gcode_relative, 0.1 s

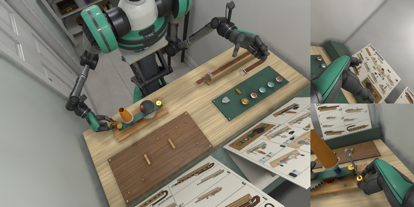R 336 -381 27, 27 71 -65, 94 -34 1, 2, tips 16 35 124, 16 60 125, 7 45 63, -11 43 56, -22 42 51. L 487 261 271, 80 -60 -5, -60 -80 -2, 96, tips 15 12 123, 21 -106 124, 4 -106 125, -13 -107 122, -28 -104 102. Base. Camera 684 -247 770, -40 14 -91, 51 86 -9

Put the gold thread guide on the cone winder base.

T1 G91 G1 X0.5 Y-0.2 Z-0.1 A0.0 B0.0 C1.2 S0.0
T1 M100 (thumb) -1.8 -14.9 8.0
T1 M100 (index) -3.0 15.0 8.6
